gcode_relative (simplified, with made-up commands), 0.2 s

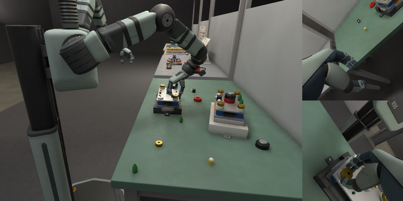R 477 -118 941, 0 0 -100, -95 33 0, 22, tips 13 21 104, 20 56 106, 5 56 105, -8 34 55. L 374 390 1015, 0 -1 -100, -94 34 -1, 37, tips 12 -15 105, 20 -64 105, 5 -64 105, -8 -34 55. Base. Camera 53 -863 1248, 34 86 -37, 93 -37 1

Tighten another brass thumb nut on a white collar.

T1 G91 G1 X0.1 Y-0.4 Z-0.1 A0.0 B0.0 C0.0 S18.1
T1 M100 (thumb) 0.0 0.1 -0.9
T1 M100 (index) 0.2 -2.4 -0.7
T1 M100 (middle) 0.0 1.5 -0.9
T2 G91 G1 X-0.3 Y-0.3 Z0.3
